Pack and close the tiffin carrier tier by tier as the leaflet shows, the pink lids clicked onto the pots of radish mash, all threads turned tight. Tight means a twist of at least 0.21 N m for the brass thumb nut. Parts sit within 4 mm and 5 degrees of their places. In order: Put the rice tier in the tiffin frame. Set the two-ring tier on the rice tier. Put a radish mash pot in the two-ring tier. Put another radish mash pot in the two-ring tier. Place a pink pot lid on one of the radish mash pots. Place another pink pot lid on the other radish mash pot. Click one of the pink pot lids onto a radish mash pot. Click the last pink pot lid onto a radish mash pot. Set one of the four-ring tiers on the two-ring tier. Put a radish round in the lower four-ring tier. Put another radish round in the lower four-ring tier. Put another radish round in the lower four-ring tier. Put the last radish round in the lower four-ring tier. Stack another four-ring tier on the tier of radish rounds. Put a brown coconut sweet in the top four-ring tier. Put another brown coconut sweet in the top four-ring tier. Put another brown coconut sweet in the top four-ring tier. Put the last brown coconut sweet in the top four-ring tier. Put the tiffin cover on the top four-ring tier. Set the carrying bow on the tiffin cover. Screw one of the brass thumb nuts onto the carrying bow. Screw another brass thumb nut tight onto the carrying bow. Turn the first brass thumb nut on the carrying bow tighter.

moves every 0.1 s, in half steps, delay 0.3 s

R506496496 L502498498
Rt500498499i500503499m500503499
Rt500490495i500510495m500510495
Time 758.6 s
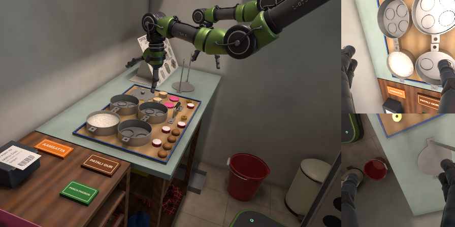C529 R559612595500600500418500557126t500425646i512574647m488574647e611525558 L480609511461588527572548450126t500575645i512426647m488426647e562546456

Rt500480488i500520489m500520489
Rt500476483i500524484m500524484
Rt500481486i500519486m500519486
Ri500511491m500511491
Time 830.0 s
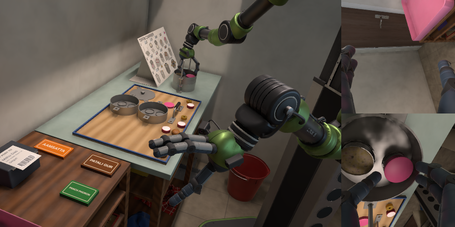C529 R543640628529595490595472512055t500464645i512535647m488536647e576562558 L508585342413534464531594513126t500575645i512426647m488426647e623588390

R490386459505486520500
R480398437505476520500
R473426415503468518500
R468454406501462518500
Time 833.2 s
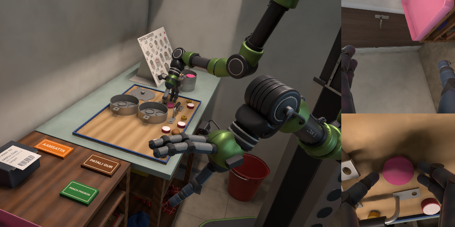C529 R515659560500600500547500588060t500461645i512538647m488538647e583585516 L508585342413534464531594513126t500575645i512426647m488426647e623588390

Rt500504500i500496500m500496500
Rt500511500i500489500m500489500
Rt500504500i500497500m500497500
Rt500508499i500493499m500493499
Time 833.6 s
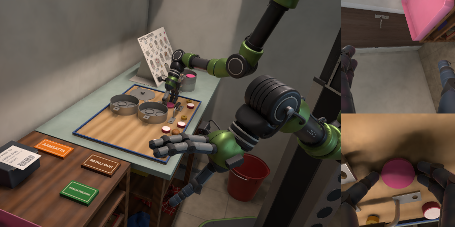C529 R515661560500600500547500588060t500461645i512538646m488538646e583584516 L508585342413534464531594513126t500575645i512426647m488426647e623588390

Rt500512497i500491498m500490498
hold
Rt500512497i500490498m500488498
hold
hold
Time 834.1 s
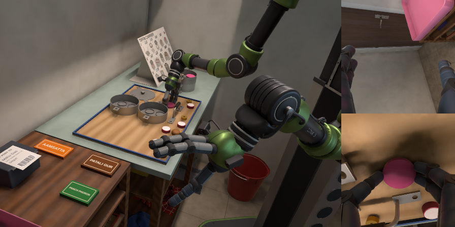C529 R515661560500600500547500588046t500469645i512532646m488533646e583584516 L508585342413534464531594513126t500575645i512426647m488426647e623588390

R502482500
R502462500
R502432506502502502500
R505410516504504506500
R512398537509510513500
R518398561513514519500
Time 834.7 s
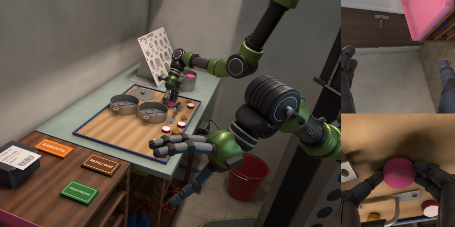C529 R515659560500600500547500588046t500469644i512531646m488532646e583585516 L508585342413534464531594513126t500575645i512426647m488426647e623588390

R521400579515518523500
R523400589516518525500
R523402591514518525500
R524402593511518523500
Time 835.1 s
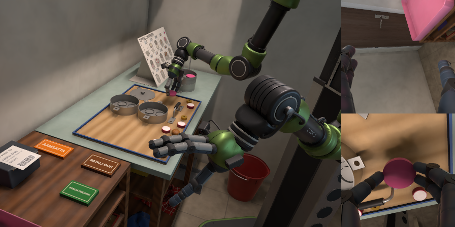C529 R516643565494600504551499586046t500469644i512531646m488532646e586585514 L508585342413534464531594513126t500575645i512426647m488426647e623588390

R524402593509518521500
R524402595505516520500
R524406597503516518500
R524414603501514516500
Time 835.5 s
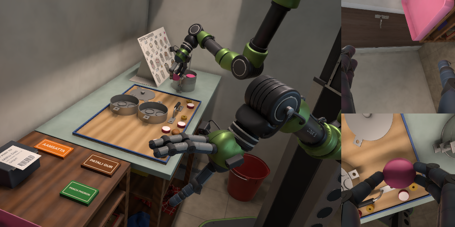C529 R519629579482598513559500581046t500469644i512531646m488532646e588585516 L508585342413534464531594513126t500575645i512426647m488426647e623588390

R527436613499516512500
R529462620495516510500
R529498624490516507500
R527528621488514503500
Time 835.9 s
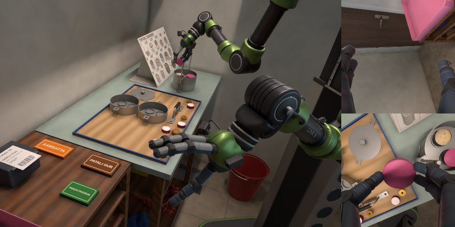C529 R523611597471594518567506574046t500469644i512531646m488532646e587583526 L508585342413534464531594513126t500575645i512426647m488426647e623588390

R525558611488512501500
R522580595488510497500
R518594569490508497500
R512598541494506496500
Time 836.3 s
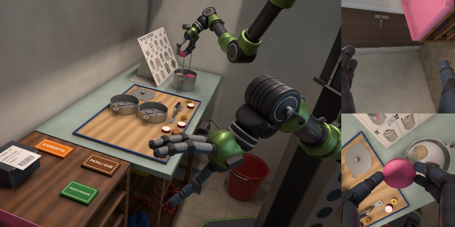C529 R527608615469594517572512568046t500469644i512531646m488532646e586576541 L508585342413534464531594513126t500575645i512426647m488426647e623588390

R507584518
R504564504
R504536500
R504518498500500500500
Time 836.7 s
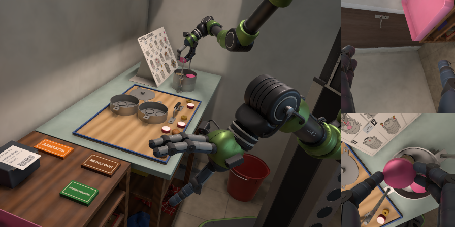C529 R530621631471595511576516563046t500469644i512531646m488532646e584568554 L508585342413534464531594513126t500575645i512426647m488426647e623588390

hold
hold
hold
hold
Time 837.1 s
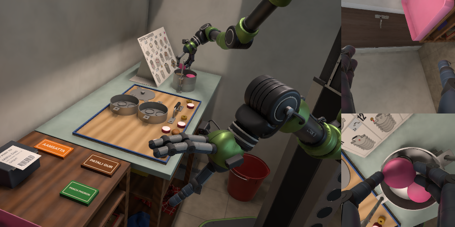C529 R531632632471595511577516562046t500469644i512531646m488532646e584566556 L508585342413534464531594513126t500575645i512426647m488426647e623588390

R500512498
R500526496
R500538496
R502540498
R502532498
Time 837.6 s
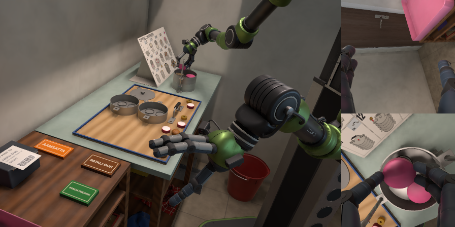C529 R531633632471595510577516562046t500469644i512531646m488532646e584566556 L508585342413534464531594513126t500575645i512426647m488426647e623588390

R502522498t500509499i500492499m500491499
R502512498t500503500i500497500m500497500
Rt500499500i500501500m500501500
Rt500498500i500502500m500502500
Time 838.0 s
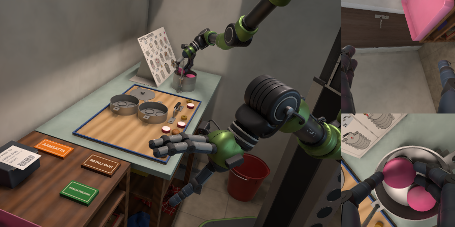C529 R530639632471595510577516562046t500469644i512531646m488532646e583564558 L508585342413534464531594513126t500575645i512426647m488426647e623588390

Ri500502500m500502500
hold
hold
Rt500499500
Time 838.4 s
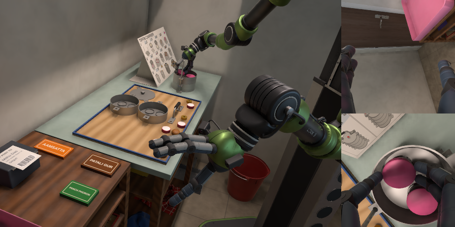C529 R530641632471595510577516562050t500467645i512533646m488534647e583563559 L508585342413534464531594513126t500575645i512426647m488426647e623588390

Ri500501500
Rt500498500
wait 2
R502482498
R502466498500502500500t500504500i500496500m500496500
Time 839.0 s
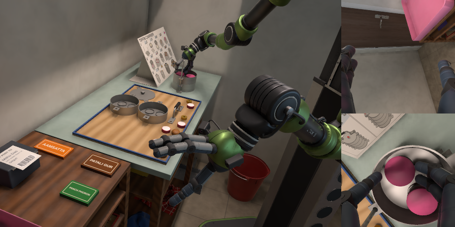C529 R530641632471595510577516562052t500465645i512534646m488535647e583563559 L508585342413534464531594513126t500575645i512426647m488426647e623588390

R502464498500508496500i500495500m500495500
R500472498498514492500t500504500m500495500
R498482500493524484500t500504500i500495500m500495500
R496488500491530481500t500508500i500492500m500491500
R496492500487534477500t500501500i500499500m500498500
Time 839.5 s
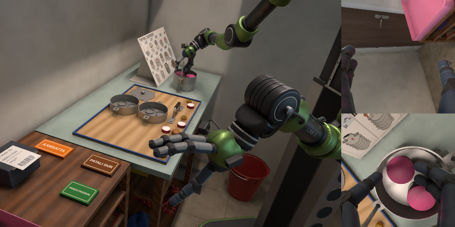C529 R530638632472595511577516562050t500466645i512533646m488533647e583565557 L508585342413534464531594513126t500575645i512426647m488426647e623588390

R496492502487536477500t500505499i500496499m500496499
R496492502485536477500t500505500i500494500m500495500
R498492502487534479500t500511500i500490500m500491500
R498492502489528485500t500501500i500499500m500498500
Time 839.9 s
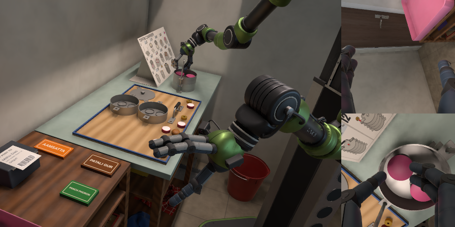C529 R530636632484598509587510547035t500473645i512525646m488525647e581566555 L508585342413534464531594513126t500575645i512426647m488426647e623588390

R500496500491520488500t500506498i500495498m500493498
Rt500501500i500499500m500499500
R502496500t500504500i500496500m500497500
Rt500507498i500494499m500495499
